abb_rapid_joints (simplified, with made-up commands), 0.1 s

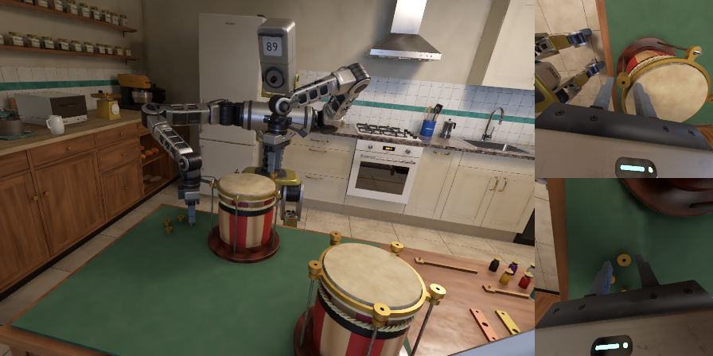R joints 88 65 -112 112 80 -68 -59, 383 -296 49, 0 0 -100, 95 30 0, 42. L joints 131 6 -119 97 132 -68 131, 385 -13 262, 0 0 -100, 87 -49 0, 36. Torso joints 475. Base. Camera 1296 -74 572, -93 4 -36, 1 100 8
T_ROB_R: MoveAbsJ [87.9,65.1,-111.7,111.7,80.1,-68.4,-58.8], v10, fine, tool0;
T_ROB_R: g_MoveTo 42.1;
T_ROB_L: MoveAbsJ [131.2,6.3,-119.4,96.5,131.6,-67.7,131.3], v10, fine, tool0;
T_ROB_L: g_MoveTo 35.9;
Set_torso [475.1];
Set_base [0.0,0.0,0.0];

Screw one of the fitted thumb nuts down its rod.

T_ROB_R: MoveAbsJ [85.8,63.8,-112.6,110.0,78.6,-65.8,-58.5], v150, fine, tool0;
T_ROB_R: g_MoveTo 2.1;
T_ROB_L: MoveAbsJ [133.7,4.1,-123.9,97.1,135.5,-63.6,151.3], v200, fine, tool0;
